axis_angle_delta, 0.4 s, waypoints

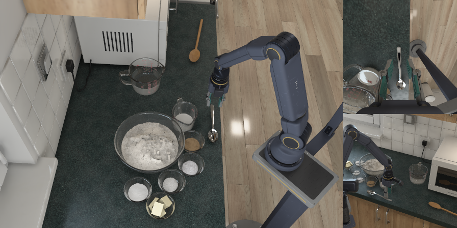R 439 -2 59, 0 0 -100, -72 -69 0, 34. Camera -53 741 1182, 41 -42 -81, -68 -74 4

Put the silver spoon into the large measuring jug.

position: 0.1 0.0 -1.9; gripper: 2.6
